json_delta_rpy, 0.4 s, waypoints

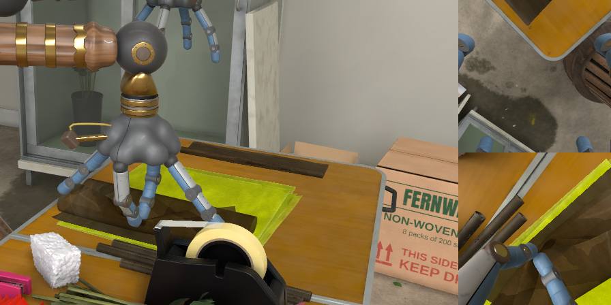R 656 -283 47, 0 1 -100, 10 99 1, 0, tips 0 -8 178, 146 0 158, 0 11 179, -146 0 158. L 503 273 210, 0 0 -100, 0 -100 0, 195, tips 0 110 179, 110 0 179, 0 -110 179, -110 0 179. Camera 1036 -1176 525, -23 91 -35, 96 27 6

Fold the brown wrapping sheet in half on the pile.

{"right": {"position": {"x": 0.1, "y": -1.5, "z": -1.7}, "rotation": {"roll": -0.2, "pitch": -0.1, "yaw": -0.1}, "thumb": {"thumb_x": 0.0, "thumb_y": 3.3, "thumb_z": -1.8}, "index": {"index_x": 0.3, "index_y": 0.0, "index_z": -0.2}, "middle": {"middle_x": 0.0, "middle_y": -5.8, "middle_z": -3.0}, "ring": {"ring_x": -0.3, "ring_y": 0.0, "ring_z": -0.2}}, "left": {"position": {"x": -0.2, "y": 0.2, "z": 0.0}, "rotation": {"roll": -0.1, "pitch": -0.1, "yaw": 0.0}}}
